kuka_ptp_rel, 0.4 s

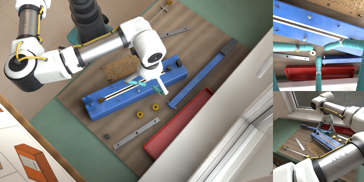R joints 109 54 -93 114 97 -93 13, 579 -247 94, 0 0 -100, 69 73 0, 30, tips 0 -21 167, 19 11 167, -18 11 167. Torso joints 238. Base. Camera 818 -594 1136, -24 27 -93, 82 57 -5

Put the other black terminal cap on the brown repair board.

PTP_REL {A1 -1.49, A2 -9.37, A3 0.30, A4 -2.60, A5 -0.85, A6 1.53, A7 -3.49}
SET_torso({t1 1.2})
